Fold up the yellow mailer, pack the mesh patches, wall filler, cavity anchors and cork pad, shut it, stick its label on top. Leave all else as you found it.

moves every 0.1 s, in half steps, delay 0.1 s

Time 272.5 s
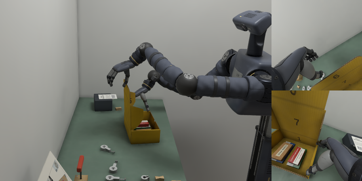C520 R514682667507590458401502488096t519489624i524601626m504601625r488602621l473600604e605669712 L486630624487599499599513509049t515484625i521419626m504421626r488420622l473417610e560605561

Rt496507501i497499500 L537520509503500480500t501489498i500506499m500503499
Rt496506501m500501500 L540518511503500476500t502479496i500512498m500506498
Rt496505501i498500500 L539520510502500473500
Rt497504501 L531524510501500475500t499510502i500497501m500498501
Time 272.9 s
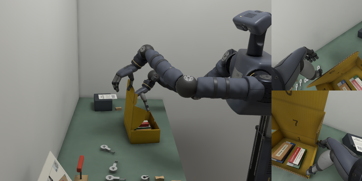C520 R514682667507590458401502487096t518489624i523601626m504600625r488602621l473600604e604669712 L494635625501600500600499509033t515474623i521426625m504425625r488423622l473421610e560606560

L522520506501500479500t499520503
Ri498500500 L508512502501500487500t499523503i500493501m500496501
Lt499515501
Rt496503501 Lt499510500
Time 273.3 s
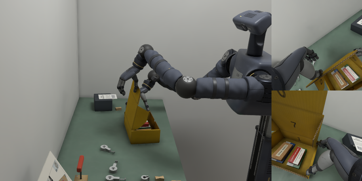C520 R514682667507590458401502488096t519489624i524601626m504601625r488602621l473600604e605669712 L500638627515599501598484509044t515483624i521424626m504424625r488423622l473421610e560608562

hold
Ri497500500m500501500 Lt500503500
Lt500501500
Rt496506501i497498500m500499500 Lt500499500
Rt497511502i497496501m500498500 Lt500498500
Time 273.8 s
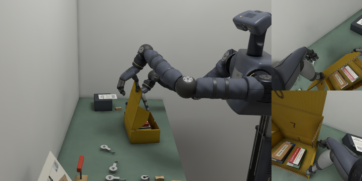C520 R514682667507590458401502488096t519490624i524602626m504602625r488602621l473600604e605669712 L500638626516599502598484509051t515489625i521424625m504424625r488423622l473421610e560608562

Rt497513503i497495501m500497500 L496502500t500497500
Rt497510502i497496501m500499500 Lt501496500
Rt497507502i497497501 Lt501497500
Rt496505501m500501500 Lt501497500
